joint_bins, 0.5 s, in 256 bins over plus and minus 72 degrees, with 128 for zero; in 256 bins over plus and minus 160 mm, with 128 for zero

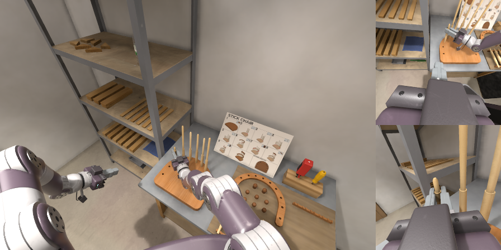R joints -10 101 28 25 0 -65 0, 681 -80 930, 99 17 0, 17 -99 0, 15. L joints 28 43 29 92 -93 -54 19, 510 224 1074, 50 -65 -57, -81 -59 -3, 0. Torso joints 894. Base. Camera 24 -16 1775, 71 -16 -69, -22 -98 0

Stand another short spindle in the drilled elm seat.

128 126 131 129 128 125 128 76 128 128 128 128 128 128 128 1 128 128 128 128
